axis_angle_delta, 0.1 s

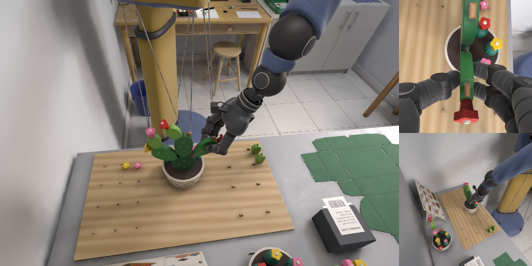R 346 -702 213, -42 -13 -90, -38 93 4, 10, tips 0 -16 176, 15 16 178, -15 17 177. Base. Camera 411 -1126 740, -15 65 -75, 96 28 4

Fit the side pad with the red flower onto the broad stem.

position: -0.3 -0.2 -0.4; rotation: 0.67 0.74 0.06 0.2; gripper: 0.0; thumb: 0.0 1.9 -0.9; index: 0.0 -1.7 -0.7; middle: 0.0 -1.5 -0.6
base: 0.0 0.0 0.0
